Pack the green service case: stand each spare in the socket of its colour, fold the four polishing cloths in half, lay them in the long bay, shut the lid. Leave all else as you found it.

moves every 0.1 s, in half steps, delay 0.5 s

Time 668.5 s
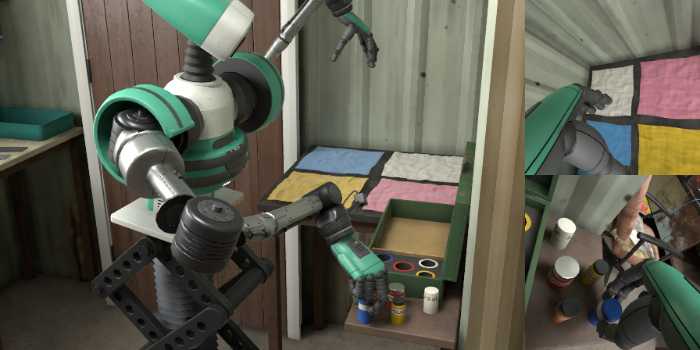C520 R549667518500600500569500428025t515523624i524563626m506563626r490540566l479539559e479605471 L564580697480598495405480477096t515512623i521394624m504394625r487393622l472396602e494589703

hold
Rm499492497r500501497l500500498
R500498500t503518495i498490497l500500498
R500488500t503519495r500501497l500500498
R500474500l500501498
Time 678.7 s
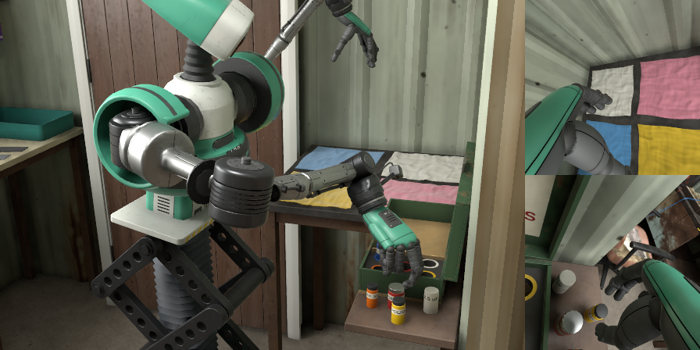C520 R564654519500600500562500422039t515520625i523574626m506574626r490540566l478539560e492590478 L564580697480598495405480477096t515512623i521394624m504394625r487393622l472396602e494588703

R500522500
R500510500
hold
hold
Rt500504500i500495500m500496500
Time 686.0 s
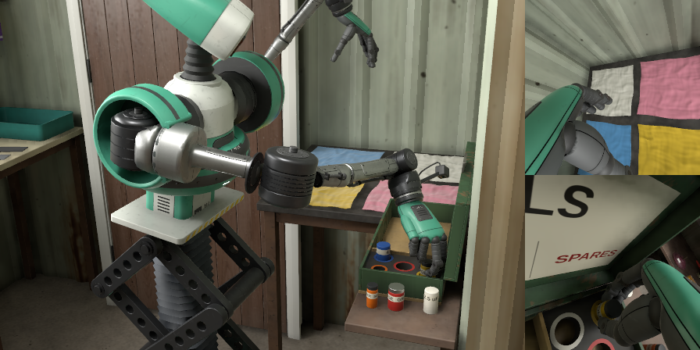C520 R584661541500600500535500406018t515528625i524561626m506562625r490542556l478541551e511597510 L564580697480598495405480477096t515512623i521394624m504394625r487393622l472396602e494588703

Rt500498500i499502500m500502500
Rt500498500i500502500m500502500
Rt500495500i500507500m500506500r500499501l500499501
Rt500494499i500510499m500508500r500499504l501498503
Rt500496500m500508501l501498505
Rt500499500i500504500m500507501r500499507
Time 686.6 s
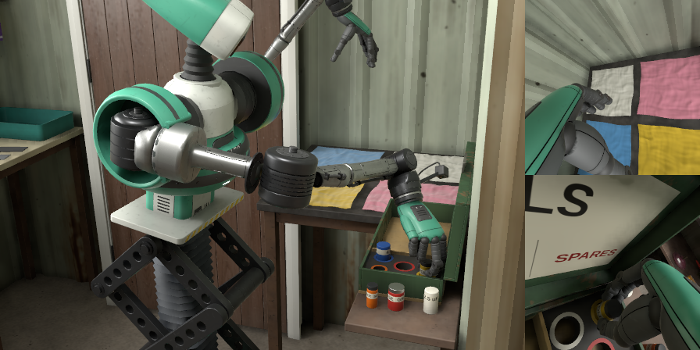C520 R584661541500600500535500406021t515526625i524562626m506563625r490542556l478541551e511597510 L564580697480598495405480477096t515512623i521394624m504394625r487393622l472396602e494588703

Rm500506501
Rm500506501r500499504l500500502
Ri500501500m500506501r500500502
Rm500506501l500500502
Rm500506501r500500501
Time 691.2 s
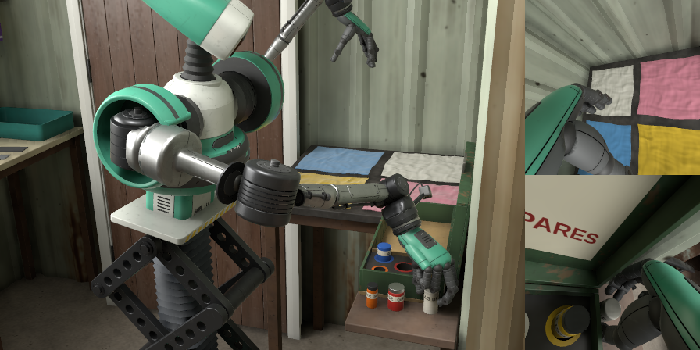C520 R582667525500600500566500425038t515521625i524573625m506573626r490540566l479539559e502596491 L564580697480598495405480477096t515512623i521394624m504394625r487393622l472396602e494588703

Rt500505500i500495500m500494500
Rt500505500i500495500m500494500
Rt500505500i500495500m500494500
Rt500499500i500495500m500499500
Rt500502499i500499500m500497499
Rt500508498i499498499m500495498r500500499l500500499
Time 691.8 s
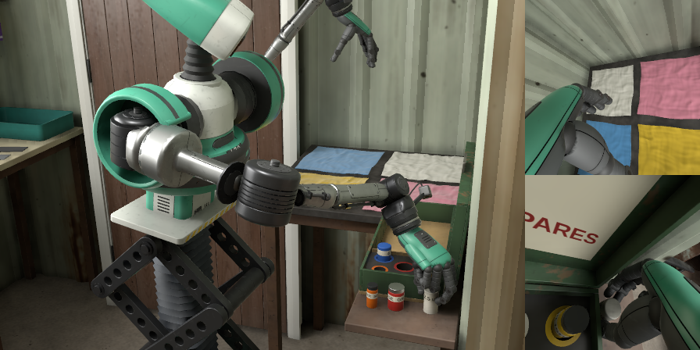C520 R583667525500600500566500425028t515525624i524569625m506568626r490540566l479539559e502596491 L564580697480598495405480477096t515512623i521394624m504394625r487393622l472396602e494588703

Rt501515496i499496498m500493497r500500497l500500497
Rt501517496i499494498m499492497
Rr500500497l501501497
Rr500500497
Rr500500497l501501498
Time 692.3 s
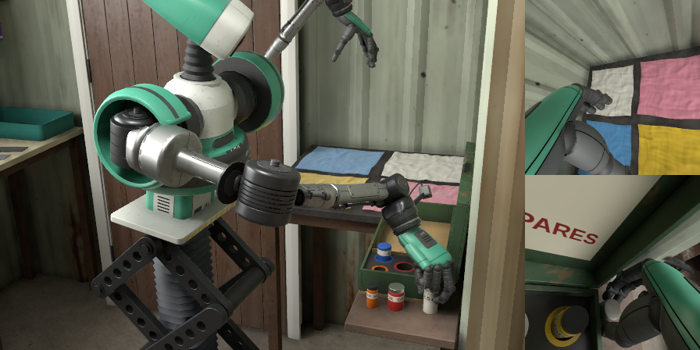C520 R583667525500600500566500425023t515525625i524564626m507564626r490540566l479539559e502596491 L564580697480598495405480477096t515512623i521394624m504394625r487393622l472396602e494588703

Ri499493498r500500497l500500498
R500498500
R500490500r500501497l500500498
R498476500
R498460499
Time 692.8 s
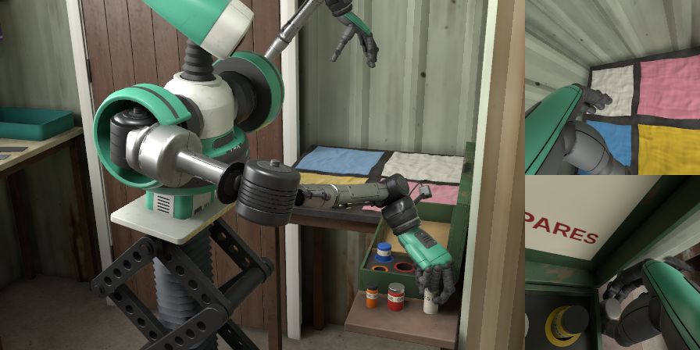C520 R582667525500600500566500425021t515528624i524564625m506564626r490540562l479540555e502596491 L564580697480598495405480477096t515512623i521394624m504394625r487393622l472396602e494588703

R498450499r500501498l500501499
R490446500500502500500
R483444506500506500500
R467450516500514500500t500515496r499502499l500501499e497488495
R456456525500520500500
R461468534500524502500
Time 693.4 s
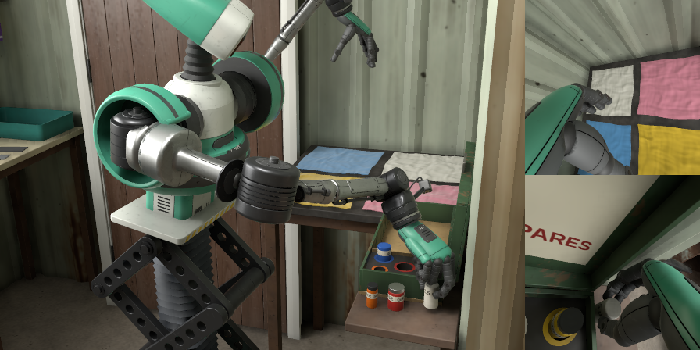C520 R582664525500600500566500425021t515528624i524564625m506564626r490541558l479540552e502594490 L564580697480598495405480477096t515512623i521394624m504394625r487393622l472396602e494588703

R475474541500522502500
R496486552500520502500
R514494560500518500500
R524500566500516500500
R526500566500516500500
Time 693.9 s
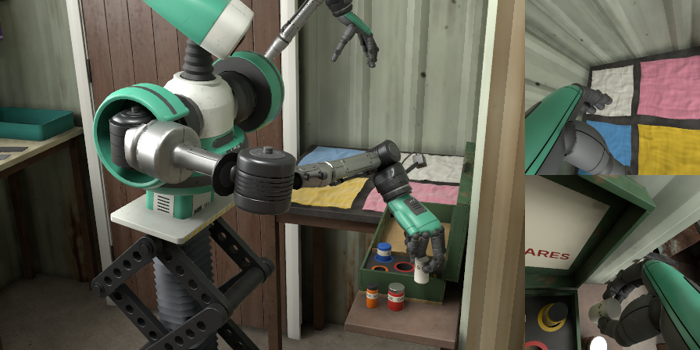C520 R577650527501600500561500421020t515528624i524564625m506564626r490543556l478542551e501589488 L564580697480598495405480477096t515512623i521394624m504394625r487393622l472396602e494588703

R525500564500516500500
R528500557500516500500
R538504538500510500500
R547510518500506500500
R542520503
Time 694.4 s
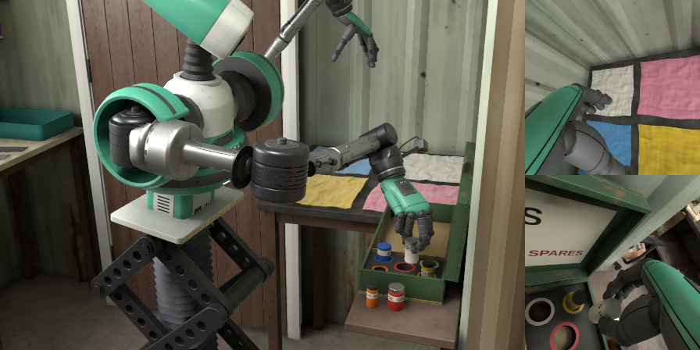C520 R576646542500600500544500410020t515528624i524564625m506564626r490543556l478542551e509589500 L564580697480598495405480477096t515512623i521394624m504394625r487393622l472396602e494588703

R526528498
R512528497
R504522499
R500512500
hold
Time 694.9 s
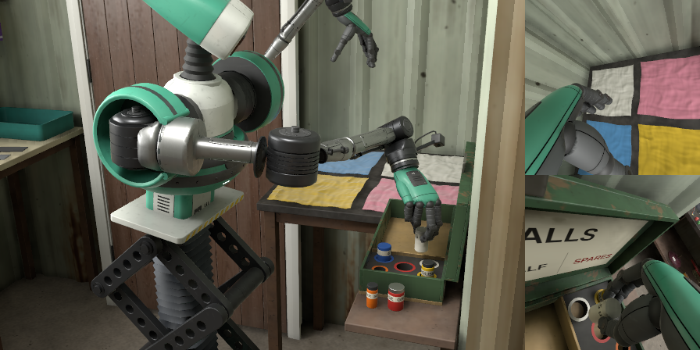C520 R585647554499600500534500406020t515528624i524564625m506564626r490543556l478542551e514590520 L564580697480598495405480477096t515512623i521394624m504394625r487393622l472396602e494588703

hold
hold
R500500500
R500502500
R500504500
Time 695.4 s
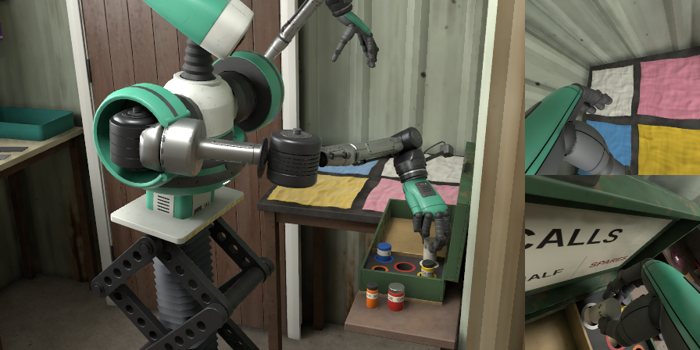C520 R588653553500600500533500406020t515528624i524564625m506564626r490543556l478542551e515593524 L564580697480598495405480477096t515512623i521394624m504394625r487393622l472396602e494588703

R500506500
R500506502
R500508500
R500510500
R500510500
R500508500
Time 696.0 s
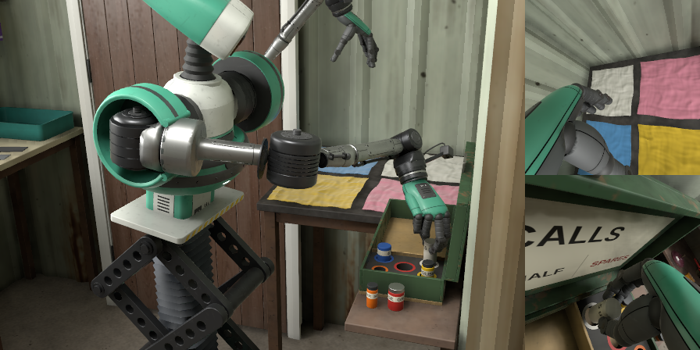C520 R589654553500600500533500406020t515528624i524564625m506564626r490543556l478542551e514593524 L564580697480598495405480477096t515512623i521394624m504394625r487393622l472396602e494588703

R500508500
R500510500
R500510500
R500510498
R500510500
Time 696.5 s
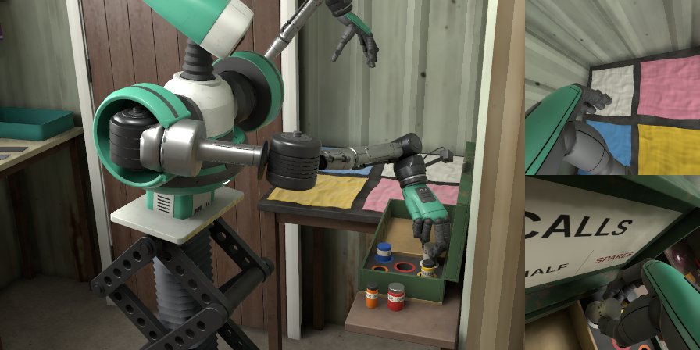C520 R589656554500600500533500406020t515528624i524564625m506564626r490543556l478542551e514594525 L564580697480598495405480477096t515512623i521394624m504394625r487393622l472396602e494588703

R500508500
R500506500e498514499
R500506500e495518497
Re496516499
R500498500e500492498
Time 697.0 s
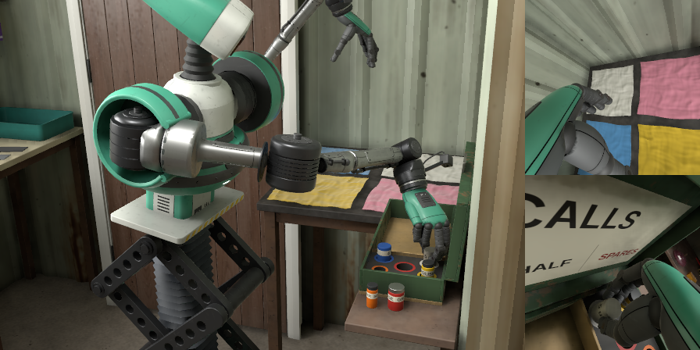C520 R589659553500600500534500406020t515528624i524564625m506564626r490543556l478542551e514595525 L564580697480598495405480477096t515512623i521394624m504394625r487393622l472396602e494588703

hold
R500500500
hold
hold
hold
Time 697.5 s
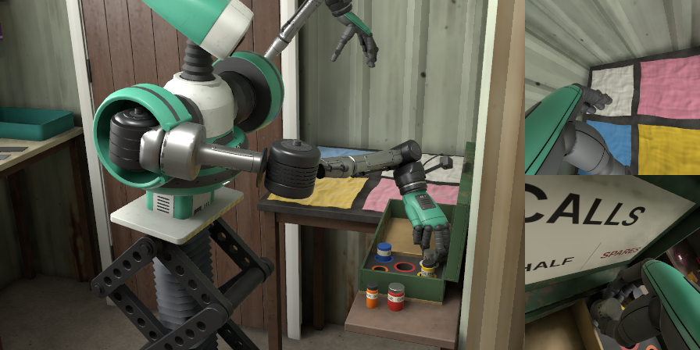C520 R589660554500600500533500406020t515528624i524564625m506564626r490543556l478542551e514598525 L564579697480598495405480477096t515512623i521394624m504394625r487393622l472396602e494588703

Rt500507498i500497499m500496498
Rt499500500i500499500m500499500
Rt500499500i500501500m500501500
Rt500499500i500502500m500502500
Rt500499500i500503500m500503500
Rt500498500i500503500m500503500
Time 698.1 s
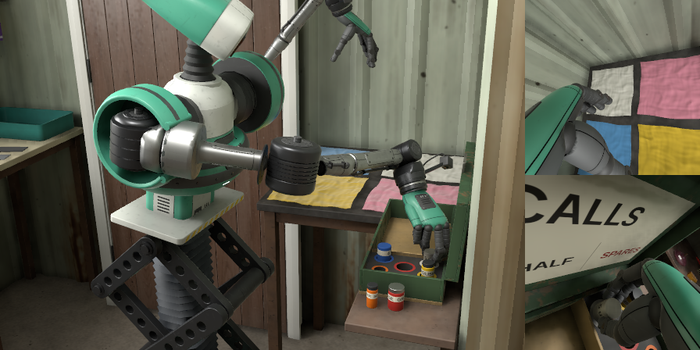C520 R589660554500600500533500406020t515528624i524564625m506564626r490543556l478542551e514597525 L564580697480598495405480477096t515512623i521394624m504394625r487393622l472396602e494588703

Rt500494500i500506500m500507500r500498504l500499503
Rt500495500r500499504
Rt500497500m500503499r500498507l501498505
Rr500500504l501499503
Ri500501500r500501503l501499505
Rr500500502l501499503
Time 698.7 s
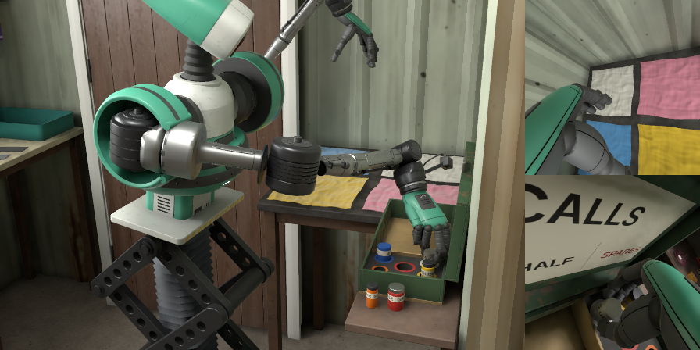C520 R589660554500600500533500406028t515525625i524568625m506568626r490543556l478542551e514597525 L564580697480598495405480477096t515512623i521394624m504394625r487393622l472396602e494588703

Rr500500502
Rl500500501
R500496500r500499501
R498490500
R498484500r500499501
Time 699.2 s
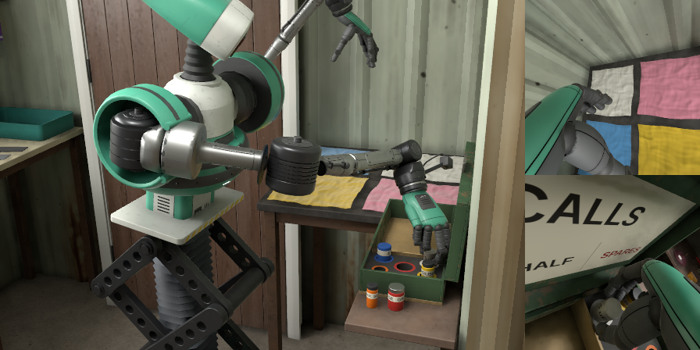C520 R589660554500600500533500406036t515521625i524572625m506572625r490542563l479540558e514597525 L564580697480598495405480477096t515512623i521394624m504394625r487393622l472396602e494588703

R498478499
R496472501
R492470502
R488472503
R485478506
R485484506
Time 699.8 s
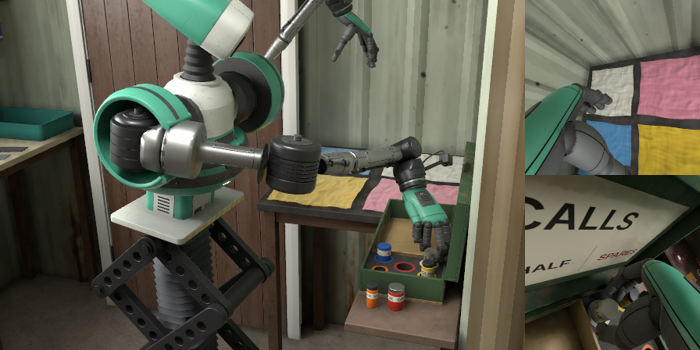C520 R589658554500600500533500406037t515521625i524573625m506572625r490540566l478539559e514596525 L564580697480598495405480477096t515512623i521394624m504394625r487393622l472396602e494588703

R490488502
R494492501
hold
hold
hold
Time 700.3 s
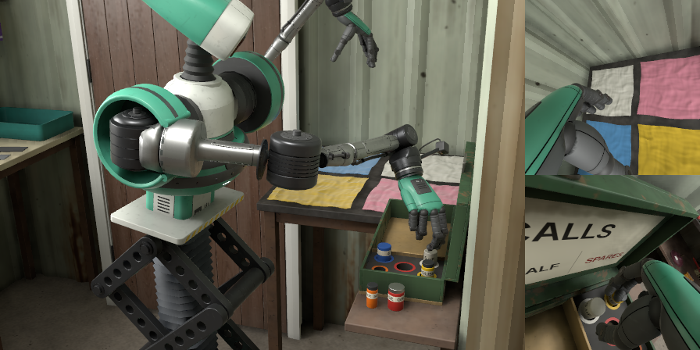C520 R586651555500600500533500406037t515521625i524573625m506572625r490540566l478539559e514593522 L564580697480598495405480477096t515512623i521394624m504394625r487393622l472396602e494588703

R492500494500496500500t500498500i500503500m501503500
R482500486500492500500
R473500473500488500500i500502500m500502500
R466502469502484500500
R458502463500480500500
R455502459500478500500
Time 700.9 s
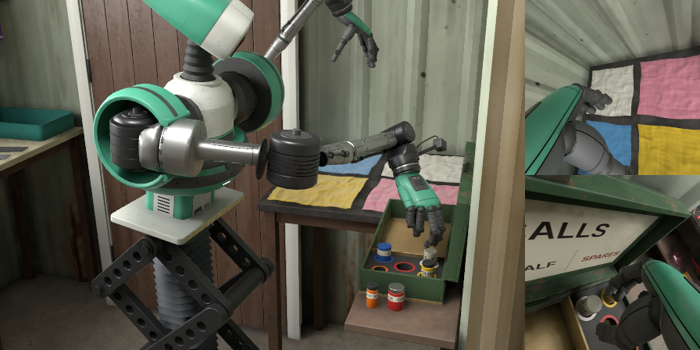C520 R585650555500600500533500406037t515521625i524573625m506572625r490540566l478539559e514592521 L564580697480598495405480477096t515512623i521394624m504394625r487393622l472396602e494588703

R460504454500476500500
R468508450500474500500
R472510449500472500500
R474512449500472500500e456502434
R474516453500474502500
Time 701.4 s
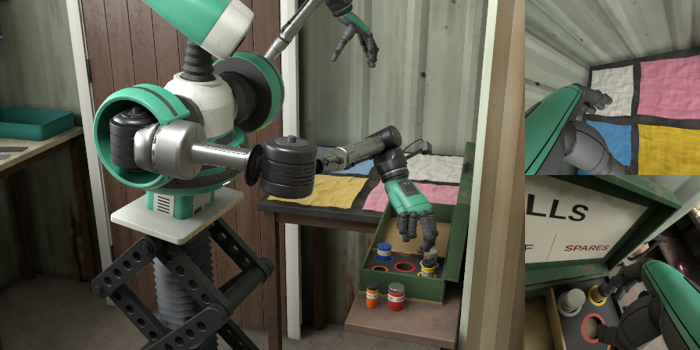C520 R578650548500600500545500411041t514519625i524575625m506575625r490540566l478539559e511591507 L564580697480598495405480477096t515512623i521394624m504394625r487393622l472396602e494588703

R478522458500476502500
R485534473500484500500
R493548487
R499550496
R502544500
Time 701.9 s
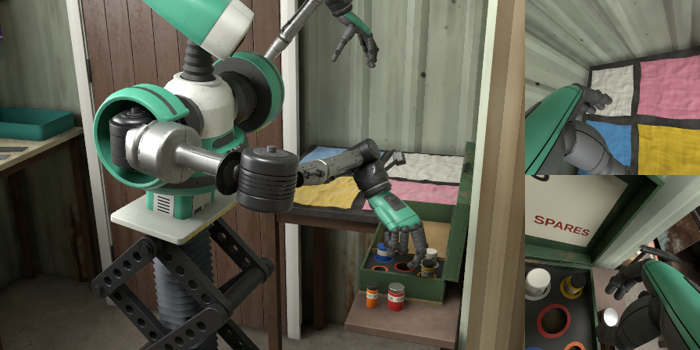C520 R569652536501600500564500424041t514519625i524575625m506575625r490540566l478539559e501590488 L564580697480598495405480477096t515512623i521394624m504394625r487393622l472396602e494588703

R500530500
R498522500
R500510500
hold
hold
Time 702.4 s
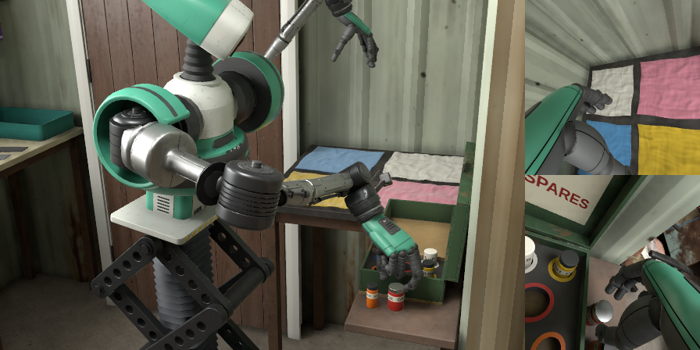C520 R566662530500600501573500432041t514519625i524575625m506575625r490540566l478539559e495593481 L564580697480598495405480477096t515512623i521394624m504394625r487393622l472396602e494588703

hold
Rt501506500i500495500m500495500
hold
Rt500506500i500495500m500495500
Rt500505500i500495500m500495500
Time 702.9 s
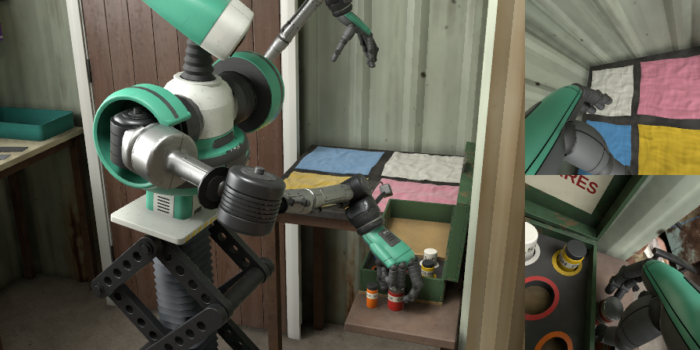C520 R566667530500600501573500432041t514519625i524575625m506575625r490540566l478539559e496596482 L564580697480598495405480477096t515512623i521394624m504394625r487393622l472396602e494588703

Rt500505500i500495500m500495500
Rt500500499i500495500m501500500
Rt500504499i500499500m500499500
Rt501510497i499498499m500496498r500500499l501500499
Rt501516496i499495498m499493497r500500497l501500497
Rt501512497m500494498
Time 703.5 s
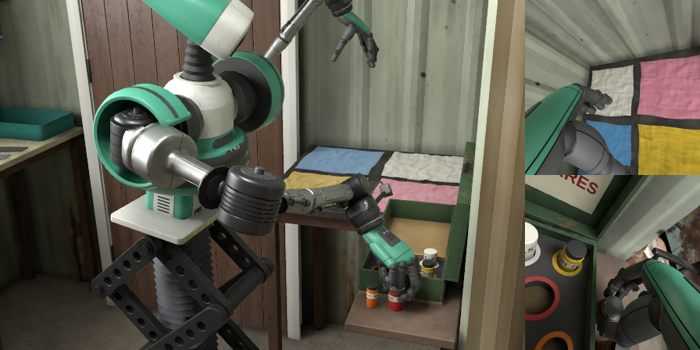C520 R566667530500600501573500432027t515526625i524568625m506568625r490540566l478539559e496596482 L564580697480598495405480477096t515512623i521394624m504394625r487393622l472396602e494588703

Ri499495499r500500497l501500497
Rr500500497
Rl500500498
Rt501512497r500500497l500500498
Ri499494498m500494498l500500498
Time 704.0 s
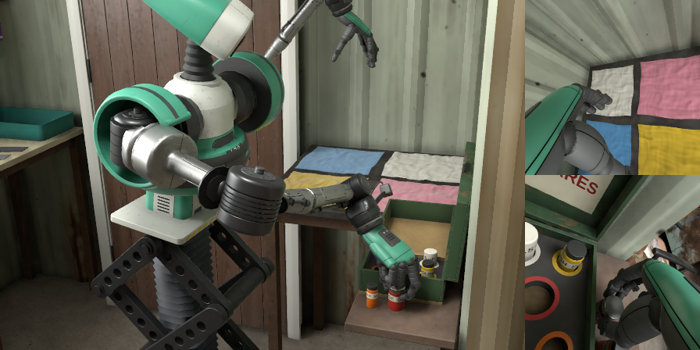C520 R566667530500600501573500432025t515527624i524567625m506568625r490540564l479539557e496596482 L564580697480598495405480477096t515512623i521394624m504394625r487393622l472396602e494588703

R500494500m500493498r500501497l500501498
R500486500t501513497l500501498
R498474500500498500500i499494499r500501498
R498464500r500501499l500501499
R498454500498496500500t501514497l500501499
R498448500498496500500r500501499l500501499
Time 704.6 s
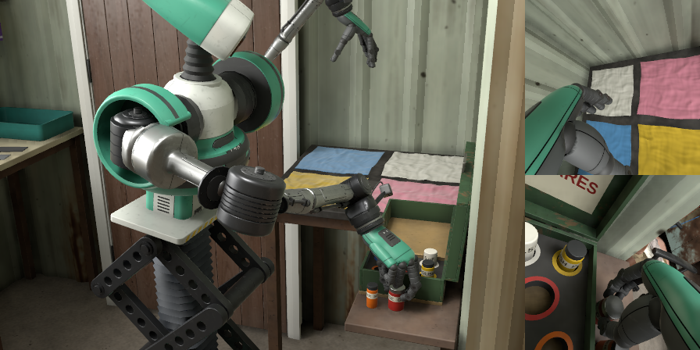C520 R566667530500600501573500432025t515527624i524567625m506568625r490540559l479539553e496596482 L564580697480598495405480477096t515512623i521394624m504394625r487393622l472396602e494588703

R500446500500496500500
R500448502500496500500t501514496i499493498m499492497r500501499
R505460513500492500500r499501499
R511476530500486500500t501515496
R516490543500482502500
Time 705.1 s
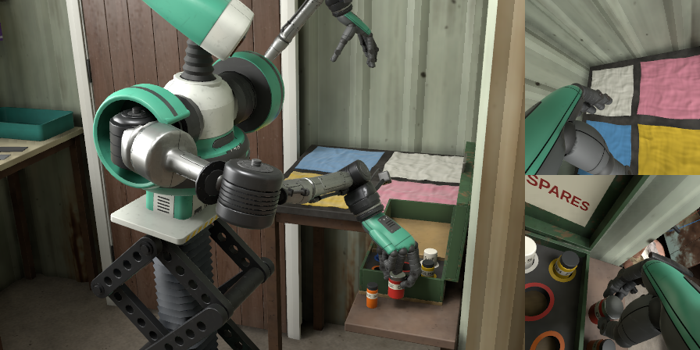C520 R566659530500600500574500433025t515528624i524567625m506568625r490541557l478541551e495592481 L564580697480598495405480477096t515512623i521394624m504394625r487393622l472396602e494588703

R522496548500482500500
R522498550500482500500
R522500550500482500500
R522502548500480500500
R521504546500480500500
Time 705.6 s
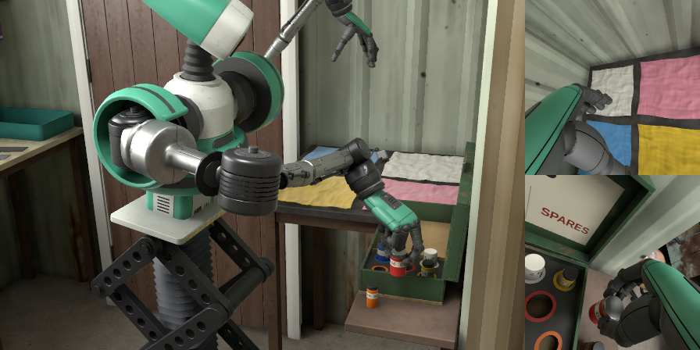C520 R567649534500600500579500439024t515528624i524567625m506568625r490543556l478542551e496587481 L564580697480598495405480477096t515512623i521394624m504394625r487393622l472396602e494588703

R515508538500484498500
R508516525
R504522509
R500520502
R500512500502500500500
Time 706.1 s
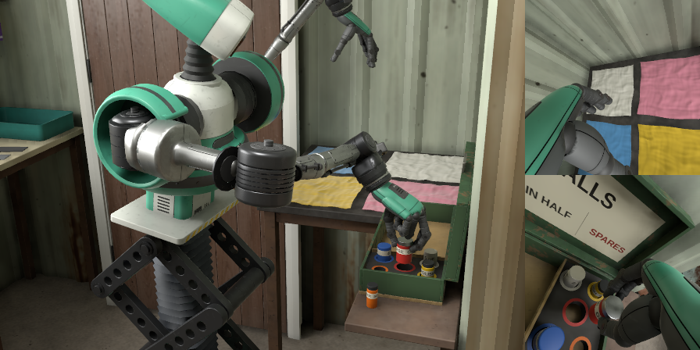C520 R573649547500600500589500454024t515528624i524567625m506568625r489543556l478542551e502587488 L564580697480598495405480477096t515512623i521394624m504394625r487393622l472396602e494588703

R500506500
hold
Rt500515496
hold
hold
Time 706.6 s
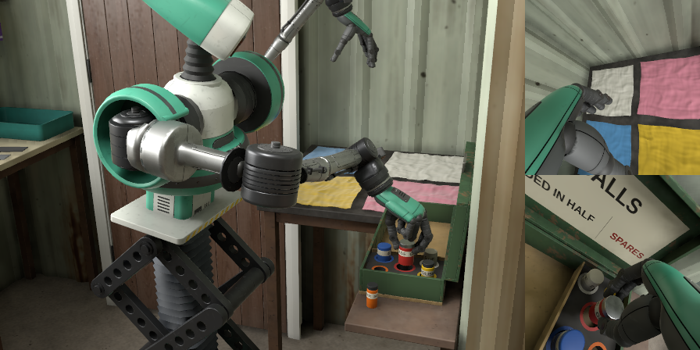C520 R575653551500600499591500458024t515528624i524567625m506568625r489543556l478542551e504589492 L564580697480598495405480477096t515512623i521394624m504394625r487393622l472396602e494588703

R498500500
R499502502
R497504503
R499506502
R498508500
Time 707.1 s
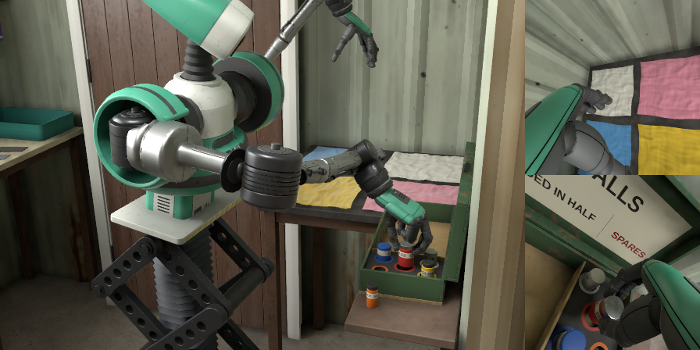C520 R575654551500600500591500458024t515528624i524567625m506568625r489543556l478542551e504590492 L564580697480598495405480477096t515512623i521394624m504394625r487393622l472396602e494588703

R500510500
R500510500
R500508500
R500508500
R500508500
R500510500
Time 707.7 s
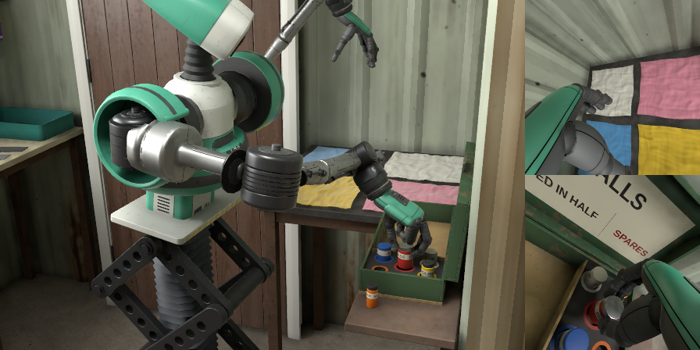C520 R574655552500600500591500458024t515528624i524567625m506568625r489543556l478542551e504590492 L564580697480598495405480477096t515512623i521394624m504394625r487393622l472396602e494588703

R500510500
R498510500
R498508500
R498506500
R500504500
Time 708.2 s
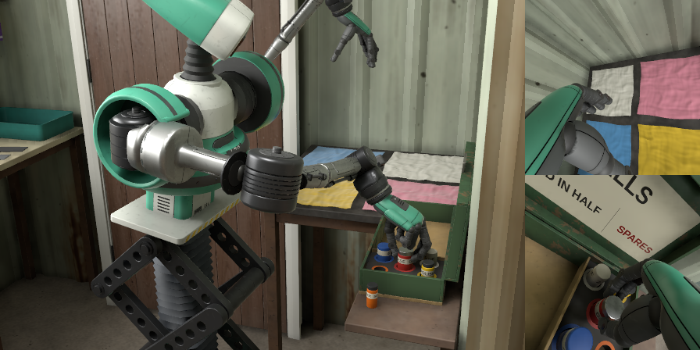C520 R574658552500600500591500458024t515528624i524567625m506568625r489543556l478542551e504591492 L564580697480598495405480477096t515512623i521394624m504394625r487393622l472396602e494588703

R500504500
hold
R500500500
hold
hold
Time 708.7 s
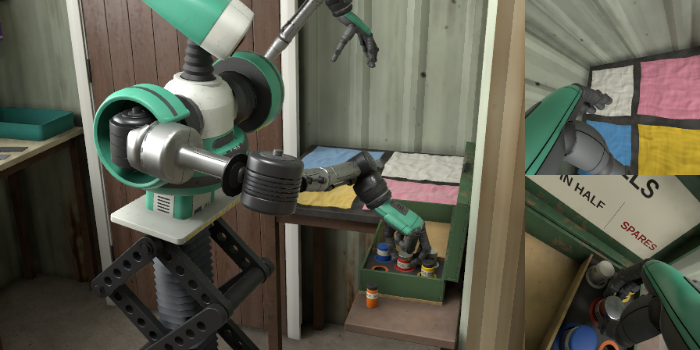C520 R574660552500600500591500458024t515528624i524567625m506568625r489543556l478542551e504592493 L564580697480598495405480477096t515512623i521394624m504394625r487393622l472396602e494588703

hold
hold
hold
Rt500509498i500496499m500495499
Rt500502500i500499500m500499500
Rt500499500i500501500m500501500
Rt500499500i500502500m500502500
Rt500498500i500502500m500502500
Rt500498500i500503500m500502500
Rt500497500i500503500m500503500
Ri500501500
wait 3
Rt500499500r500500501
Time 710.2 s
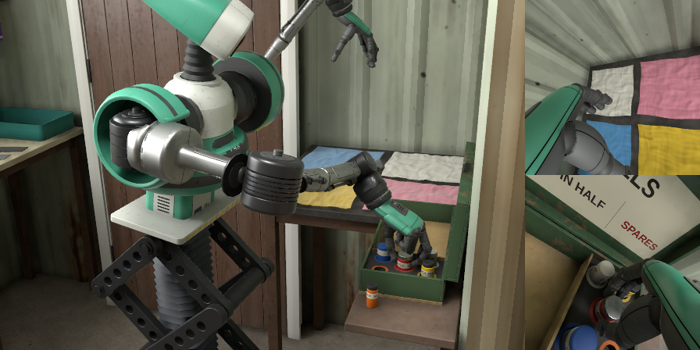C520 R574660552500600500591500458030t515525625i524570625m506570625r489543556l478542551e504593493 L564580697480598495405480477096t515512623i521394624m504394625r487393622l472396602e494588703

hold
Rl500500501
R500496500
R500490500
R500482500i500501500r500499501
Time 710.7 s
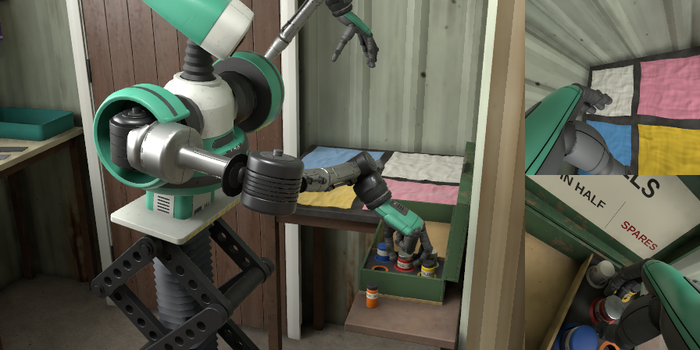C520 R574660552500600500591500458034t514522625i524571625m506573625r490542556l478542551e504593493 L564580697480598495405480477096t515512623i521394624m504394625r487393622l472396602e494588703

R500476498m500499500r500498504l500500501
R500470500r500499504l501498504
R500470500m501499500l501499503
R498474500m501500500r500500502l501498505
R498482499r500500502
R500486500r500500502l501499504
Rr500500502
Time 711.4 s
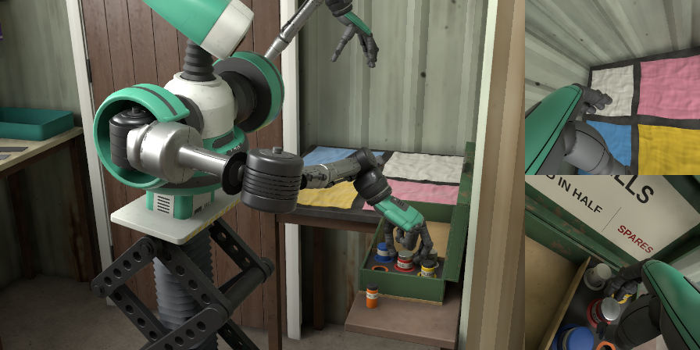C520 R574657552500600500591500458035t514522625i524571625m506573625r490541558l478542552e504591492 L564580697480598495405480477096t515512623i521394624m504394625r487393622l472396602e494588703

Rr500500502
Rr500500502
hold
R497500497r500499501
R489500490500502500500
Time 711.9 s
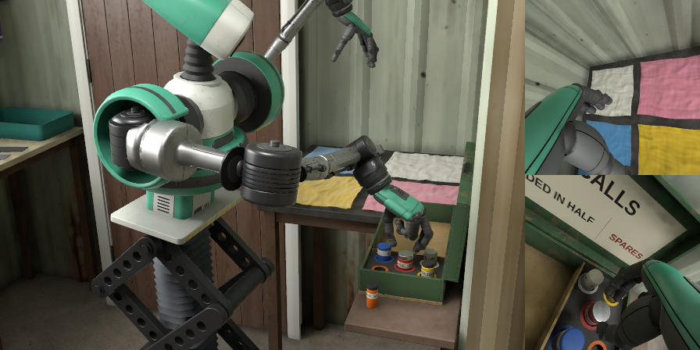C520 R574652552500600500591500458035t514522625i524572625m506572625r490541563l479539558e504588492 L564580697480598495405480477096t515512623i521394624m504394625r487393622l472396602e494588703

R481498480500506500500
R473498471498510500500
R465498463498512500500
R457498459500512500500
R455500455500514502500
R455508455500518502500
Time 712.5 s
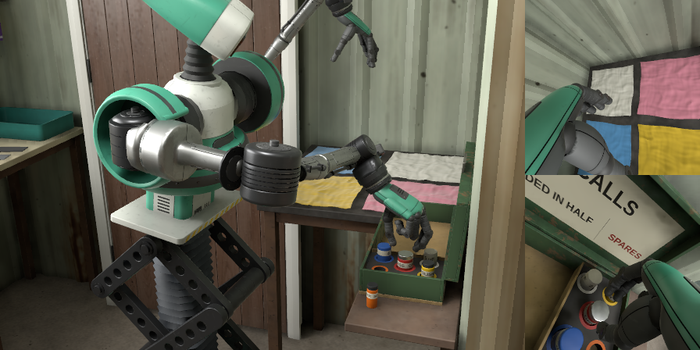C520 R574651551500600500591500458035t514522625i524572625m506572625r490540566l479539560e504588491 L564580697480598495405480477096t515512623i521394624m504394625r487393622l472396602e494588703

R457516457500520502500
R457522459500520500500
R463528464498518500500
R476540475498512500500
R487548489
